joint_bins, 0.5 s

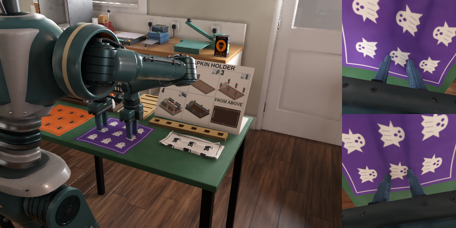R joints 76 23 -109 90 76 -67 -18, 431 -78 23, -1 0 -100, 100 0 -1, 35. L joints 74 23 -106 90 73 -68 -17, 434 78 22, 1 0 -100, -100 -1 -1, 34. Torso joints 459. Base. Camera -513 -686 634, 82 38 -42, 43 -90 2

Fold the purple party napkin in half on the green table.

124 126 127 123 126 131 126 80 124 126 127 123 126 131 126 79 128 128 128 128
